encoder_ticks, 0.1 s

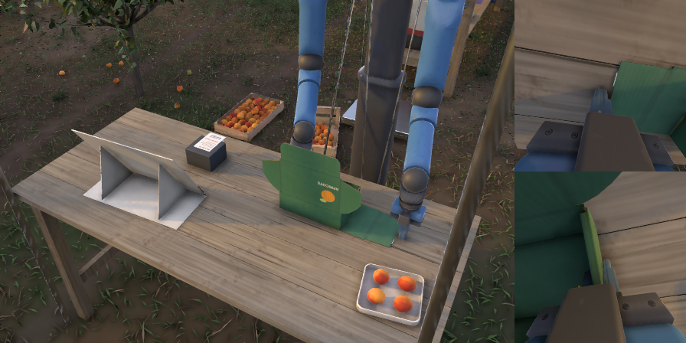R joints -22 -11 86 -11 -54 27, 408 -117 21, 39 -1 -92, -1 -100 0, 13. L joints 13 1 75 0 -77 -14, 413 293 14, 0 0 -100, -1 -100 0, 0. Torso joints 845. Base. Camera 1562 484 1120, -67 -43 -61, -52 85 -3
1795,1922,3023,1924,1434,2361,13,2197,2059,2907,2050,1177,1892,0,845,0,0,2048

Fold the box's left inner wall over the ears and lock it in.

1795,1927,3001,1917,1460,2371,4,2180,2059,2900,2050,1183,1909,0,844,0,0,2048
